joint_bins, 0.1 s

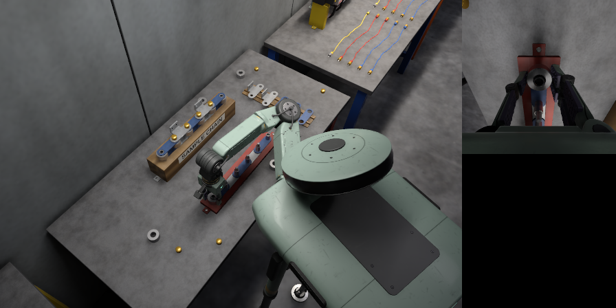R joints 42 101 -69 141 -67 95 -6, 470 145 42, 0 0 -100, 95 30 0, 42. Torso joints 596. Base. Camera -113 471 1259, 47 -33 -81, -58 -82 0

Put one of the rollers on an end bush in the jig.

128 128 128 128 128 128 128 118 128 128 128 128
